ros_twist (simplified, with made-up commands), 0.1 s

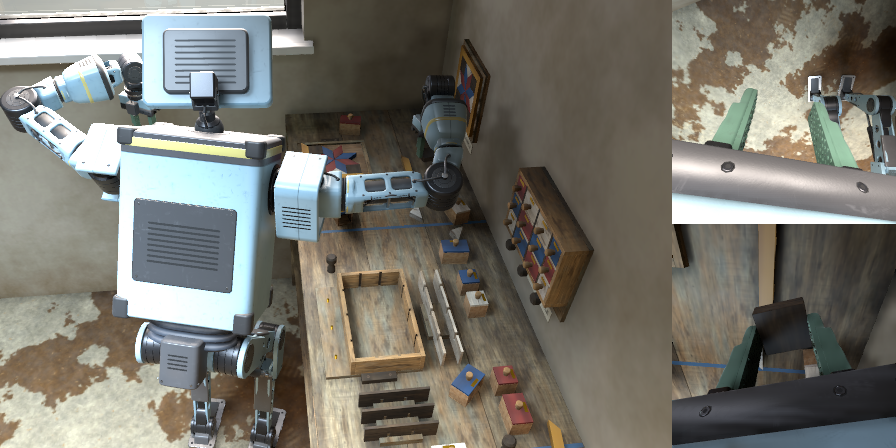R 431 -542 137, -2 4 -100, 53 -85 -4, 43. L 416 319 113, -1 0 -100, -25 -97 1, 49. Base. Camera -1088 -492 1211, 73 10 -68, 16 -99 2

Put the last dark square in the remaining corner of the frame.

right_twist: {linear: {x: 0.107, y: 0.197, z: -0.002}, angular: {x: 0.11, y: 0.01, z: -0.18}}
right_gripper: {position: 0.035}
left_twist: {linear: {x: 0.000, y: 0.000, z: 0.000}, angular: {x: 0.00, y: 0.00, z: 0.00}}
left_gripper: {position: 0.049}
cmd_vel: {linear: {x: 0.000, y: 0.000}, angular: {z: 0.00}}
